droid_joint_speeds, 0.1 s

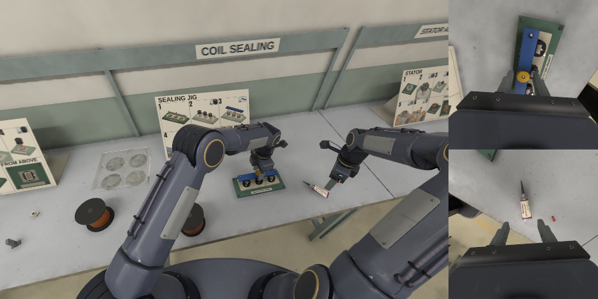R joints 29 29 4 95 -26 50 -62, 443 -414 107, 0 0 -100, 80 -60 0, 60. L joints -36 75 1 56 -19 63 -26, 514 -148 62, -1 1 -100, -96 -29 1, 41. Torso joints 530. Base. Head 0 49. Camera 52 -2 741, 66 0 -75, 0 -100 0

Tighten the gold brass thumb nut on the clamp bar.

[0.00, 0.00, 0.00, 0.00, 0.00, 0.00, 0.00, 0.45, -0.08, 0.00, -0.21, 0.00, 0.24, -0.02, 1.00, 0.63, 0.000, 0.000, 0.000, 0.00, 0.00, 0.00]
